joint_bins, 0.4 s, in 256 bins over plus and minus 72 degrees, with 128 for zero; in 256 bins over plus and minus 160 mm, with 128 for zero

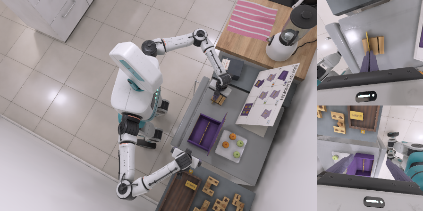R joints 131 73 -111 115 115 -91 -32, 381 -295 1070, 5 20 -98, -97 26 0, 128. L joints 84 33 -89 88 90 -84 -56, 494 129 891, -4 -10 -99, 93 -37 0, 2. Torso joints 367. Base. Camera 366 -411 2388, -15 26 -95, 97 22 -9

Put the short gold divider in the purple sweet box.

128 128 128 128 128 128 128 255 136 128 131 129 134 121 132 0 129 128 128 128
